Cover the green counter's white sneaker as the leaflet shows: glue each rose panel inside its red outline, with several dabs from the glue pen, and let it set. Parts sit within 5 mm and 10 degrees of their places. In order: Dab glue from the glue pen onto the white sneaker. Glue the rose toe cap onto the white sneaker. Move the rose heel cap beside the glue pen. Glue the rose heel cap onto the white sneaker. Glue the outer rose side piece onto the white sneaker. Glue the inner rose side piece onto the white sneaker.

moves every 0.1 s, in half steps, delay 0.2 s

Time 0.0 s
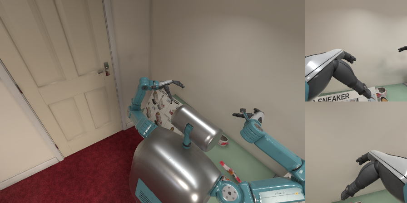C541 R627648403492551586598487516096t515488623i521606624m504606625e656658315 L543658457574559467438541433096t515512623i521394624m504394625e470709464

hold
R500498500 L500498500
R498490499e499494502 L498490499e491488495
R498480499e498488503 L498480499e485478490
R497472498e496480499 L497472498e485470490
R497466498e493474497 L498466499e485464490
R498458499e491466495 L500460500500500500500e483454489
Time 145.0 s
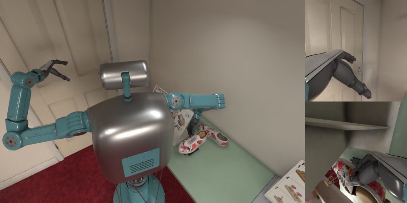C541 R576733431487495401471596499006t515530625i516558625m506544569e601657436 L380618451561559553534541415096t515512623i521394624m504394625e345661366

hold
hold
hold
hold
hold
hold
hold
hold
R501502496
hold
Rt501506499m500500499
R503500497
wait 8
R500500498t500504499i500497500
Rt500501500i500499500
Rt500499500i500501500
Rt500498500
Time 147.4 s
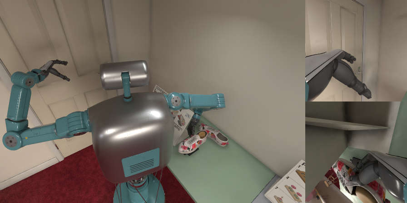C541 R576733431487495401470596499006t515530625i516558626m506544568e601657436 L380618451561559553534541415096t515512623i521394624m504394625e345661366

Rt500498500i500502500
Rt500497500i499503500
Ri499505500
Ri499506500
hold
Ri500505500
R500500500
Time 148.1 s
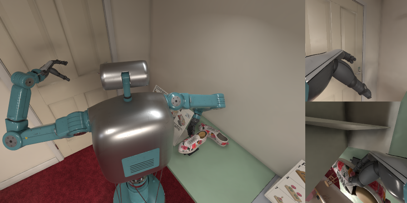C541 R576733431487495401470596499012t515526625i516561625m506544568e601657436 L380618451561559553534541415096t515512623i521394624m504394625e345661366

R497500503
R494500509i499503501
R492498517
R491496520t500501500m500500502
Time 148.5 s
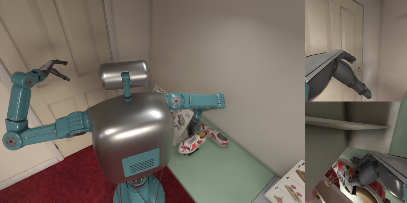C541 R576733431487494401471596498013t515526625i516563624m506544568e601657436 L380618451561559553534541415096t515512623i521394624m504394625e345661366

R490496526
R491496529i500499500m500501503
R495498519t500501500m500500502
Rm500500502
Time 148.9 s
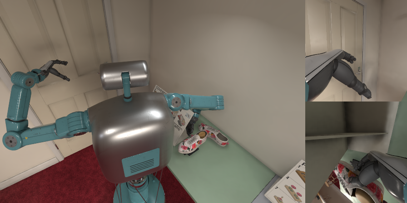C541 R574732435487495401471596499014t515527625i515566625m506544569e601661436 L380618451561559553534541415096t515512623i521394624m504394625e345661366

Rm500500502
Rm500500502
Rm500500502
hold
R500498502m500500501
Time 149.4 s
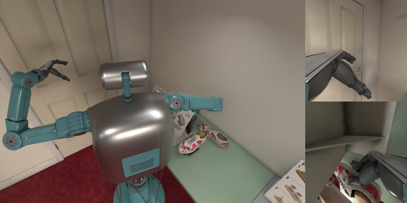C541 R573732438487495401471596499012t515527625i515566625m507544573e600663436 L380618451561559553534541415096t515512623i521394624m504394625e345661366

R501484515506498501500
R501470529512498501500
R501462537515498499500e504444526
R499460539515496499500e504450517
R498458541516496502500e507476496
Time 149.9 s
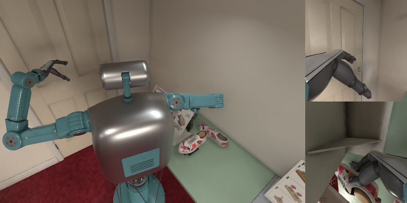C541 R574728442488500401470595504012t515527625i515566625m507544574e601658438 L380618451561559553534541415096t515512623i521394624m504394625e345661366

R499452545518496502500e509504473
R502436560524496502500
R503422575531494501500t500497500i500503500
R502418579531494499500
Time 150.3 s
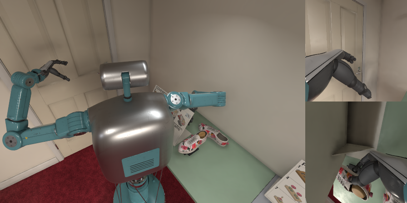C541 R573719452491514401469594516012t515527625i515566625m507544574e602653438 L380618451561559553534541415096t515512623i521394624m504394625e345661366

R498416578531494501500t500497500i500504500
R492414574533496500500t500496500i500504500
R478416565535500500500
R457420549535504498500t500495500i500505500
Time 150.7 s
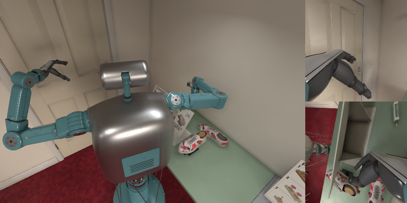C541 R574702468495537407468587536017t515524625i515569625m507544574e602653436 L380618451561559553534541415096t515512623i521394624m504394625e345661366

R441426533534510496500t500497500i500503500
R430434516532516495500t500494500i500506500
R433448506528516496500t500497500i500502500
R446462503519512498500t500495500i500505500
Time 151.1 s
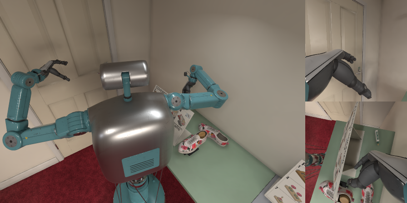C541 R564686478492560421473575560024t515520625i515574625m507544574e602652438 L380618451561559553534541415096t515512623i521394624m504394625e345661366

R465476502510508500500i500503500
R484490500506504501500
R496498499
hold
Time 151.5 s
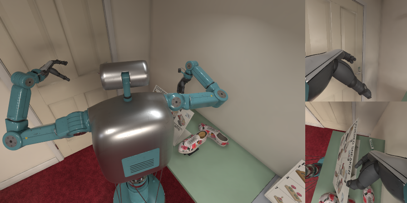C541 R553679479487570430479567571031t515515625i515579625m507544574e602652438 L380618451561559553534541415096t515512623i521394624m504394625e345661366

hold
hold
hold
hold
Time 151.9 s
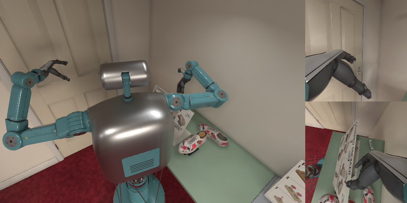C541 R553679479487571430479567571032t515514625i515579625m507544574e602652438 L380618451561559553534541415096t515512623i521394624m504394625e345661366

hold
hold
hold
hold
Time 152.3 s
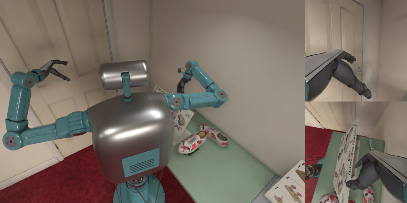C541 R553679479487570430479567571032t515514625i515579625m507544574e602652438 L380618451561559553534541415096t515512623i521394624m504394625e345661366

hold
hold
hold
hold
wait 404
done
